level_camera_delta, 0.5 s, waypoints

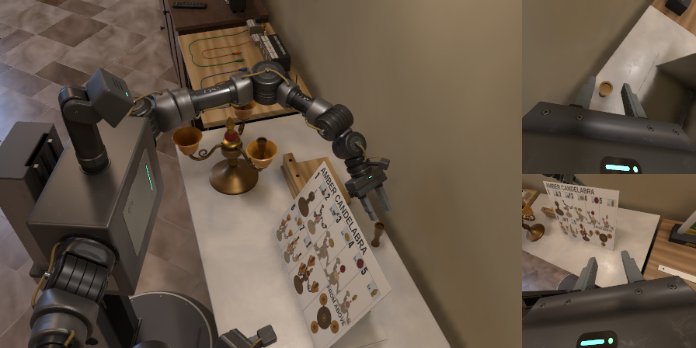R 19 840 377, 50 67 55, 74 0 -67, 44. L 328 1073 884, 44 71 -55, -78 0 -63, 47. Base. Camera 1215, -1 72 69, 100 1 0

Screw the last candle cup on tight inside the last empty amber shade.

R500500500 L508564490500499500500 B500500500
